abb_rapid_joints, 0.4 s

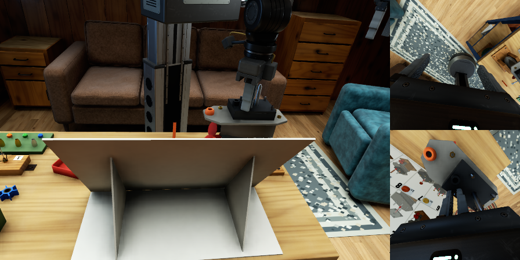R joints 103 22 -115 97 -69 10 141, 542 -187 211, 0 0 -100, -38 92 0, 10. L joints 123 22 -129 78 -72 35 141, 608 280 368, 0 0 -100, 0 -100 0, 110. Torso joints 813. Base. Camera 899 -651 484, -64 55 -54, 60 79 8
T_ROB_R: MoveAbsJ [103.3,22.2,-115.0,96.6,-69.0,9.8,141.0], vmax, fine, tool0;
T_ROB_R: g_MoveTo 10.3;
T_ROB_L: MoveAbsJ [123.1,22.1,-129.4,77.9,-71.6,35.0,140.8], vmax, fine, tool0;
T_ROB_L: g_MoveTo 110.0;
Set_torso [812.7];
Set_base [0.0,0.0,0.0];

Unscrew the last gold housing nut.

T_ROB_R: MoveAbsJ [103.5,22.1,-115.4,96.5,-68.6,10.1,136.6], vmax, fine, tool0;
T_ROB_R: g_MoveTo 0.3;
Set_base [0.2,0.0,0.0];
